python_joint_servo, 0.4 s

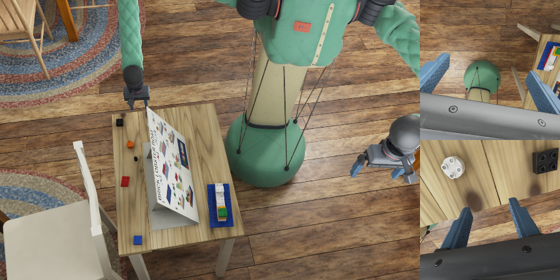R joints 79 116 -114 121 -105 58 1, 292 -720 79, 0 1 -100, 13 -99 -1, 53. L joints 87 26 -63 88 86 -115 60, 836 76 524, 0 0 -100, 0 -100 0, 110. Torso joints 746. Base. Camera 1369 -427 1467, -55 2 -84, -3 100 5
right.servo_j([1.379, 2.024, -1.994, 2.116, -1.827, 1.018, 0.019])
right.gripper.move(0.053)
left.servo_j([1.514, 0.459, -1.096, 1.534, 1.493, -2.015, 1.044])
left.gripper.move(0.110)
torso.move(0.746)
base.move(0.000, 0.000, 0.000)

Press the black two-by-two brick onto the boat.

right.servo_j([1.403, 1.942, -1.995, 1.911, -1.724, 0.998, -0.124])
left.servo_j([1.515, 0.461, -1.094, 1.536, 1.495, -2.016, 1.045])
torso.move(0.745)
